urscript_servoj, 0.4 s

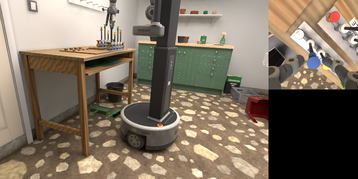R joints -29 5 -23 124 -15 54 28, 483 36 1080, 9 -3 -100, 81 -59 9, 41, tips 0 -33 175, 30 111 168, 0 31 177, -30 111 168. Torso joints 801. Base. Camera -638 1342 999, 50 -80 -32, -84 -54 5
servoj([-0.5079, 0.0797, -0.4099, 2.1703, -0.2626, 0.9452, 0.4853])
rq_move(186)
set_thumb([0.000, -0.033, 0.175])
set_index([0.030, 0.111, 0.168])
set_middle([0.000, 0.031, 0.177])
set_ring([-0.030, 0.111, 0.168])
set_torso([0.801])
set_base([0.000, 0.000, 0.0000])

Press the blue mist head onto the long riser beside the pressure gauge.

servoj([-0.5095, 0.0537, -0.4087, 2.1572, -0.2898, 0.9899, 0.4819])
rq_move(177)
set_thumb([0.000, -0.036, 0.176])
set_index([0.030, 0.124, 0.158])
set_middle([0.000, 0.033, 0.178])
set_ring([-0.030, 0.124, 0.158])
set_base([0.000, 0.000, -0.0006])
